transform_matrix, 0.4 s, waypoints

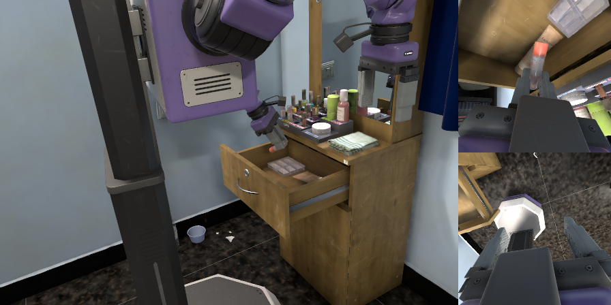R 366 -214 919, 0 0 -100, 0 -100 0, 94. L 365 242 672, 48 -16 -86, 72 64 27, 18. Base. Camera -116 -764 1159, 26 87 -41, 94 -33 -9
right matrix: 1.000 -0.001 -0.001 0.366 -0.001 -1.000 0.002 -0.214 -0.001 -0.002 -1.000 0.919; gripper: 0.094
left matrix: -0.509 0.717 0.476 0.365 0.749 0.642 -0.164 0.242 -0.423 0.273 -0.864 0.672; gripper: 0.018
base: 0.000 0.000 0.000

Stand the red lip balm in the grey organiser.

right matrix: 1.000 -0.001 0.000 0.366 -0.001 -1.000 0.001 -0.214 0.000 -0.001 -1.000 0.919
left matrix: -0.477 0.428 0.768 0.414 0.457 0.867 -0.199 0.288 -0.751 0.256 -0.609 0.737; gripper: 0.000
